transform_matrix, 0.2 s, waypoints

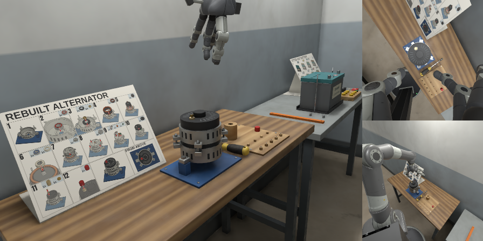R 497 -323 357, 18 -9 -98, -19 -98 5, 69, tips 0 -55 176, 30 125 157, 0 37 178, -30 124 157. Base. Camera 900 428 433, -34 -88 -31, -92 38 -7
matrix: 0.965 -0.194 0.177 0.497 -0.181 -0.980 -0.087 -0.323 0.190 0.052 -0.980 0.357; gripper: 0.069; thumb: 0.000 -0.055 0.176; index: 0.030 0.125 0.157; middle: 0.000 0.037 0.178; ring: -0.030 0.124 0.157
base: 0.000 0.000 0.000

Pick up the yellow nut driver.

matrix: 0.872 -0.446 0.201 0.462 -0.415 -0.892 -0.179 -0.327 0.259 0.073 -0.963 0.364; gripper: 0.058; thumb: 0.000 -0.045 0.176; middle: 0.000 0.032 0.178
